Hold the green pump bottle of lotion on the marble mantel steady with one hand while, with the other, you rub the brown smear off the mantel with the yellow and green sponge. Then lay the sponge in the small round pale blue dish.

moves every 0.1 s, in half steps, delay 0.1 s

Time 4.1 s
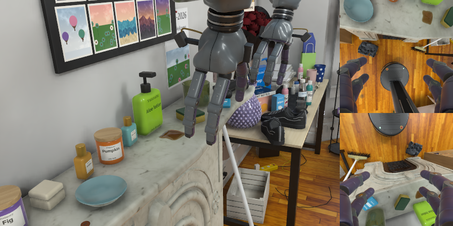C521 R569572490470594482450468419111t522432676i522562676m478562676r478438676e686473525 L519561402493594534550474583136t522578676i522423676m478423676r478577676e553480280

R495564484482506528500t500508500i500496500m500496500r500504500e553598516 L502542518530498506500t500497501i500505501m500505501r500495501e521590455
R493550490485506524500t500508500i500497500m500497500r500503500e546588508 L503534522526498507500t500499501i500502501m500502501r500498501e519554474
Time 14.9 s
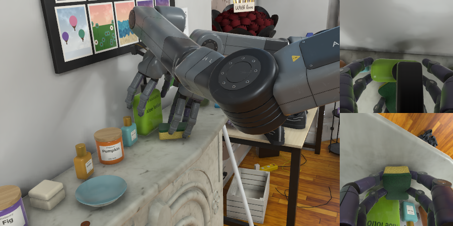C521 R500599482464593499504500400047t522468677i522534676m478533677r478467676e625552511 L475577490468589532548486586112t522569676i522437676m478434676r478565676e529539369

R520498535
R514478517
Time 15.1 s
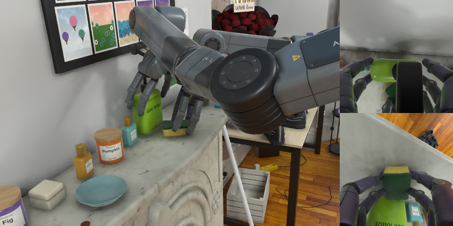C521 R502599486464593499504500400047t522468676i522534676m478533677r478467676e628552512 L475577490468589532548486586112t522569676i522437676m478434676r478565676e529539369

R513456506
R527436504e513488516
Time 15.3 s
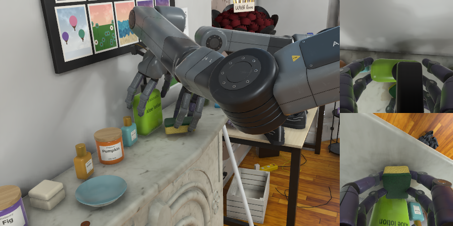C521 R503596486464593498504500400047t522468676i522534676m478533677r478467676e629551513 L475577490468589532548486586112t522569676i522437676m478434676r478565676e529539369

R540432507
R540444507
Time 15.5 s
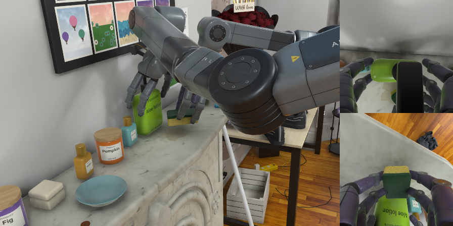C521 R508587487464593499504500400047t522468676i522534676m478533677r478467676e632549516 L475577490468589532548486586112t522569676i522437676m478434676r478565676e529540369

R532460508
R517482504
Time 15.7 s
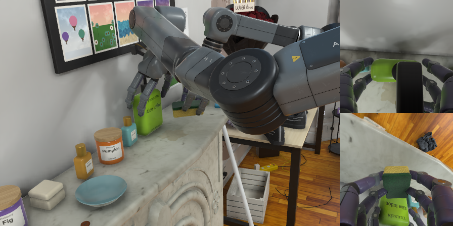C521 R512582488464593499504500400047t522468676i522534677m478533677r478467676e634548518 L475577490468589532548486586112t522569676i522437676m478434676r478565676e529540369

hold
hold
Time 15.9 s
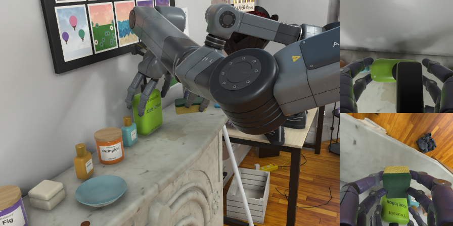C521 R512582488464593499504500400047t522468676i522534676m478533677r478467676e634548518 L475577490468589532548486586112t522569676i522437676m478434676r478565676e529540369

hold
R500498500 Lt500495501i500509501m500511501r500489501
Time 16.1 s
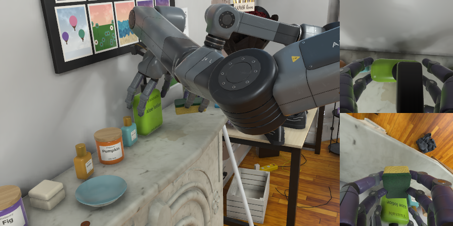C521 R512582488464593499504500400047t522468676i522534676m478533677r478467676e634548518 L475577490468589532548486586112t522569676i522437676m478434676r478565676e529540369

Lt500499500i500503500m500504500r500496500
Lt500501500i500499500m500499500r500501500
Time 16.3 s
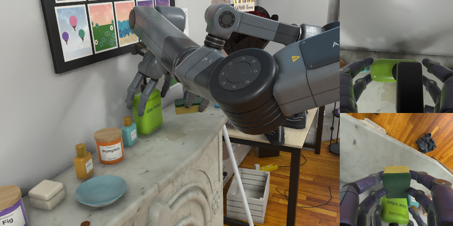C521 R512582488464593499504500400047t522468676i522534677m478533677r478467676e634548518 L475577490468589532548486586113t522569677i522437676m478434676r478565676e529540369

Lt500502500i500498500m500498500r500502500
Lt500503500i500497500m500497500r500503500
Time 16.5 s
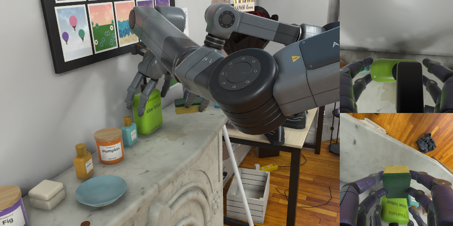C521 R512582488464593499504500400047t522468676i522534677m478533677r478467676e634548518 L475577490468589532548486586116t522571676i522435676m478433676r478567676e529540369

Lt500504500i500496500m500496500r500504500
L500500500t500506500i500490500m500492500r500508500
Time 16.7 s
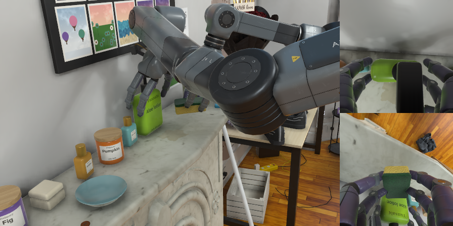C521 R512582488464593499504500400047t522468676i522534677m478533677r478467676e634548518 L475577490468589532548486586120t522573676i522434676m478431676r478568676e529540369

Lt500503500r500507500
Lm500496500
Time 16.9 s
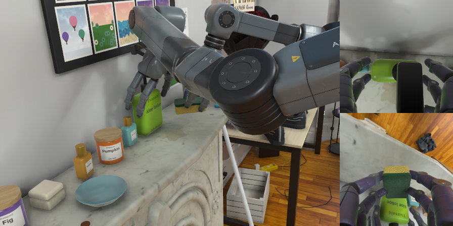C521 R512582488464593499504500400047t522468676i522534676m478533677r478467676e634548518 L475577490468589532548486586130t522577676i522427676m478426676r478574676e529540369

hold
hold
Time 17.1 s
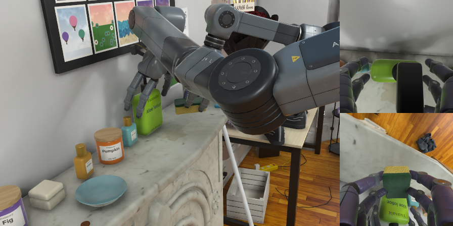C521 R512582488464593499504500400047t522468676i522534676m478533677r478467676e634548518 L475577490468589532548486586131t522576676i522425676m478425676r478575676e529540369

hold
L502496499
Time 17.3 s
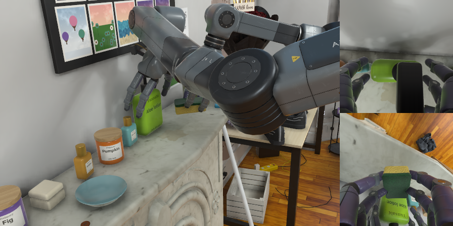C521 R512582488464593499504500400047t522468676i522534677m478533677r478467676e634548518 L475577490468589532548486586131t522576676i522425676m478425676r478575676e529540369

L509478492
L515458483
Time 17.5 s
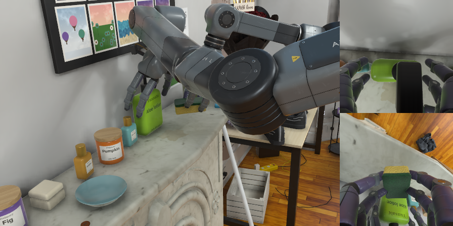C521 R512582488464593499504500400047t522468676i522534677m478533677r478467676e634548518 L476576489468589532548486586131t522576676i522425676m478425676r478575676e528539368

L522436476e492492484
L527422468
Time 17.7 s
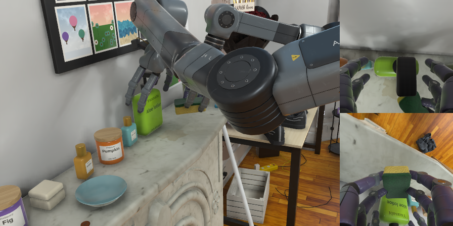C521 R512582488464593499504500400047t522468676i522534677m478533677r478467676e634548518 L478569487468589532548486586131t522576676i522425676m478425676r478575676e527538366

L524418456
R498500497 L515424442
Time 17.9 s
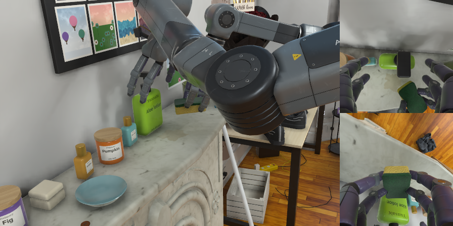C521 R512582488464593499504500400047t522468676i522534676m478533677r478467676e634548518 L480562484467589533549486586131t522576676i522425676m478425676r478575676e527538365

R489498479500496500500 L499442422497500499500
R475496454501490502500 L483458404496500501500
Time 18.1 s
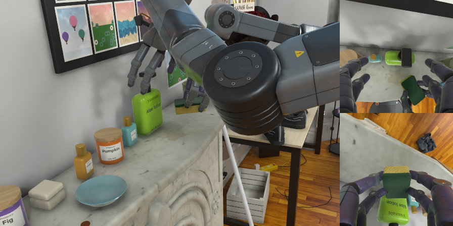C521 R511581487464593498505500400047t522468676i522534677m478533677r478467676e633548518 L482553474467589532549487586131t522576676i522425676m478425676r478575676e524535356

R461496430501486502500 L474470393496500501500e493498426
R452494415499482503500 L470474391496500501500e498500423
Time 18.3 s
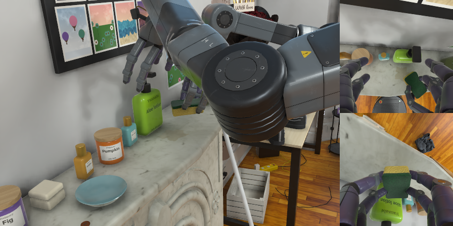C521 R507581480464593496510500401047t522468676i522534677m478533677r478467676e628548515 L479549463466589531549488587131t522576676i522425676m478425676r478575676e523535348

R447492408501480504500 L470478391e501496421
R450494408501480504500 L471476393496500501500e503490420
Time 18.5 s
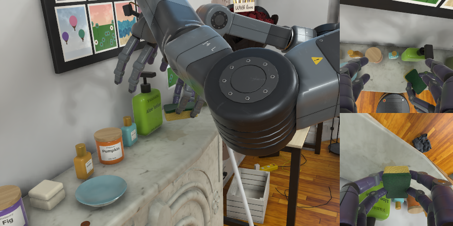C521 R501580469463593494518500402047t522468676i522534676m478533677r478467676e621548511 L476547451466589531549489587131t522576676i522425676m478425676r478575676e523535339

R451494410501482504500 L474476393494500502500e506490422
R451494413501482504500 L472474394494500502500
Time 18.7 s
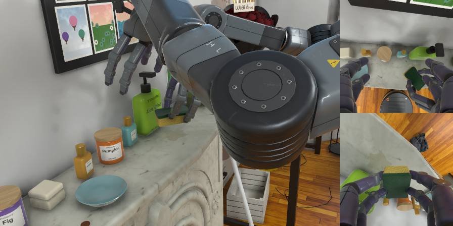C521 R496580459463592491525501403047t522468676i522534677m478533677r478467676e614548506 L473544439465589529549491587131t522576676i522425676m478425676r478575676e524534330

R450496416501482504500 L471474393
R449500418499484503500 L470476391496500501500
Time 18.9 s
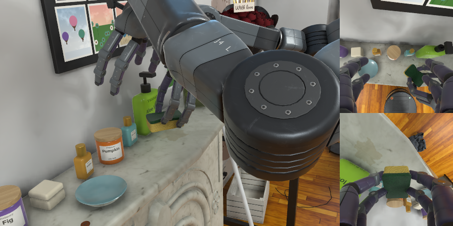C521 R490579450462592489532501405047t522468676i522534676m478533677r478467676e608547501 L470541428464589528549492587131t522576676i522425676m478425676r478575676e526532321

R450502423499490503500 L471476393496500501500
R452504426499494503500 L472476394496500501500
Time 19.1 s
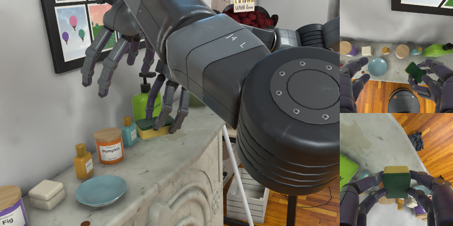C521 R485580441462592487536501407047t522468676i522534677m478533677r478467676e602545495 L466539415464589527549494587131t522576676i522425676m478425676r478575676e528530312

R454508430499496503500 L473474396496500501500
R455508434499496503500 L473474396496500501500
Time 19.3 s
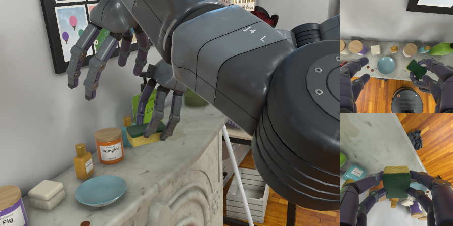C521 R479581433462592486538501407047t522468676i522534677m478533677r478467676e597544489 L463536404464590526550495587131t522576676i522425676m478425676r478575676e531527304

R454508437499496503500 L473474396496500501500e530478440
R452508438499496503500 L473474396496500501500e532478443
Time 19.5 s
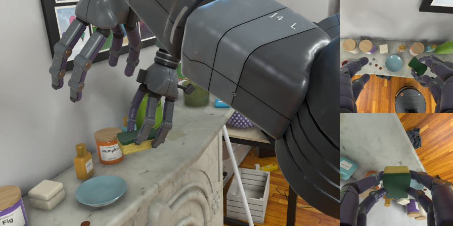C521 R474582426462591485539501408047t522468676i522534677m478533677r478467676e592542482 L460533392463590525550497587131t522576676i522425676m478425676r478575676e535524297

R454510437499496503500 L475478407497498502500
R454510437499496503500 L478482419497498502500
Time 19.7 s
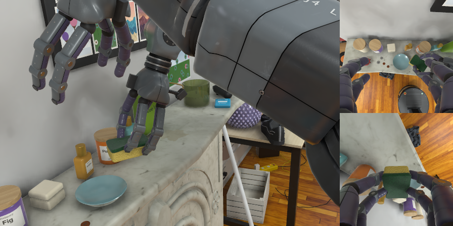C521 R469583418462591484541501409047t522468676i522534676m478533677r478467676e588540475 L458531381462590523550498587131t522576676i522425676m478425676r478575676e539521291

R452508438499496503500 L484484434496500501500
R455508441499496503500 L486488449
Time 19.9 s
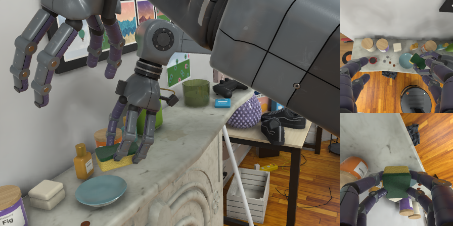C521 R464584411462591484543501410047t522468676i522534676m478533677r478467676e584536467 L456529374462590522550499587131t522576676i522425676m478425676r478575676e541519287

R464506452 L494492473
R473506465499498503500 L499498491
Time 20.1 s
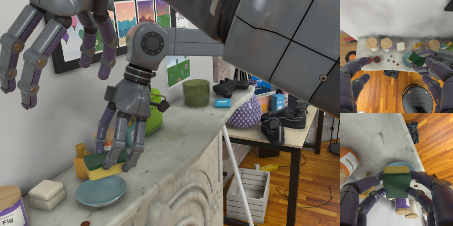C521 R460585405462591483544501410047t522468676i522534677m478533677r478467676e581533460 L455528370462590522550500587131t522576676i522425676m478425676r478575676e543518285

R485502484 Li500499500
R496500498
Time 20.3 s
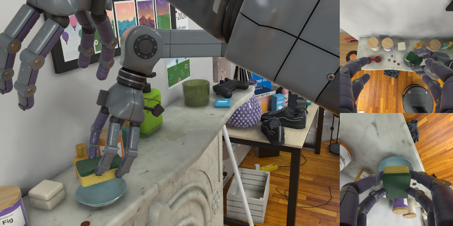C521 R458585403462591483544502410047t522468676i522534676m478533677r478467676e580531456 L455528370462590522550500587132t522576676i522425676m478425676r478575676e543518285

hold
L502498503
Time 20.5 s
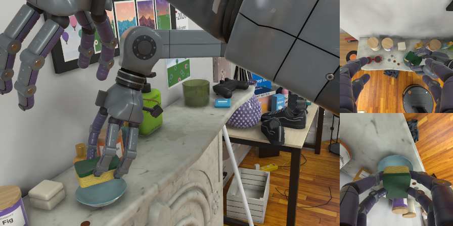C521 R457585403462591483544502410047t522468676i522534677m478533677r478467676e580531456 L455528370462590522550500587132t522576676i522424676m478425676r478575676e543518285

hold
hold
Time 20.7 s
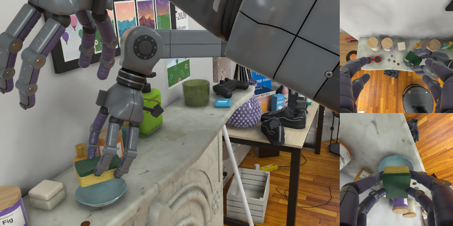C521 R458585403462591483544502410047t522468676i522534677m478533677r478467676e580531456 L455528370462590522550500587132t522576676i522424676m478425676r478575676e542518286

R499510498
R500520500
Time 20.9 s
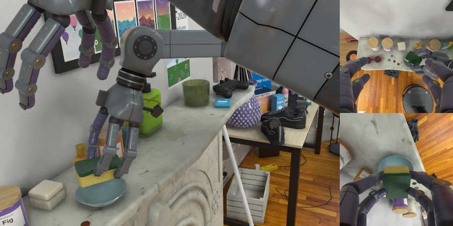C521 R457586403462591483544502410047t522468676i522534676m478533677r478467676e580531456 L455528370462590522549500587132t522576676i522424676m478425676r478575676e542518286

R501526502
R499526503
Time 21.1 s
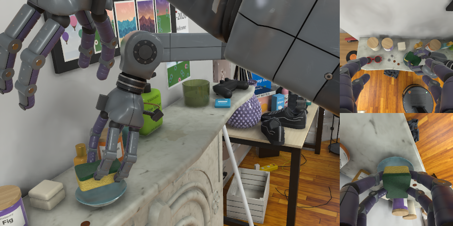C521 R457589403462591483544502410047t522468676i522534676m478533677r478467676e581532456 L455528370462590522549500587132t522576676i522424676m478425676r478575676e542518286

R500524500
R499518498
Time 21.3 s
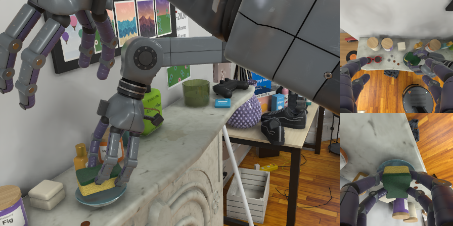C521 R457591403462591483544501410047t522468676i522534676m478533677r478467676e581533455 L455528370462590522550500587132t522576676i522424676m478425676r478575676e542518286

R500510500
hold
